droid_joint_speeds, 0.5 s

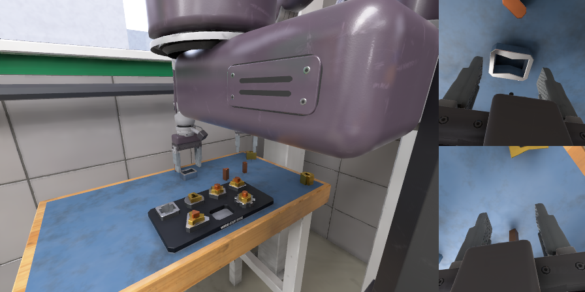R joints 6 42 59 56 1 23 31, 453 -227 873, 0 0 -100, -60 -80 0, 60. L joints -21 61 47 37 0 35 21, 494 23 847, 0 0 -100, 2 -100 0, 74. Torso joints 855. Base. Camera -139 320 1134, 78 -55 -29, -57 -82 -1

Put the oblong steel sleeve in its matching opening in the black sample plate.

[0.28, 0.46, -0.36, -0.38, 0.01, 0.28, -0.38, 0.37, 0.00, 0.00, 0.00, 0.00, 0.00, 0.00, 0.00, 0.21, 0.000, 0.000, 0.000, 0.000]
